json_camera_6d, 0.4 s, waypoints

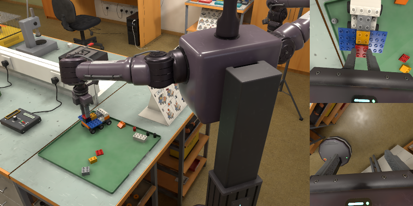R 579 -245 1495, 3 82 57, 95 -20 25, 110. L -340 52 1453, 3 82 57, 68 40 -61, 24. Base. Camera 970, -3 -82 -57
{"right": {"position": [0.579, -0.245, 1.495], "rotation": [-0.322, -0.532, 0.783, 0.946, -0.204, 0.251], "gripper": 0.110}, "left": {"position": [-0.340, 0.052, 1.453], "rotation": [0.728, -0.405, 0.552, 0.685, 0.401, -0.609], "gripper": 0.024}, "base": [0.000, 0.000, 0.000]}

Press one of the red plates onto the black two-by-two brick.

{"right": {"position": [0.579, -0.245, 1.495], "rotation": [-0.322, -0.531, 0.784, 0.946, -0.204, 0.251], "gripper": 0.110}, "left": {"position": [-0.340, 0.060, 1.457], "rotation": [0.728, -0.406, 0.552, 0.685, 0.401, -0.608], "gripper": 0.000}, "base": [0.000, 0.000, 0.000]}
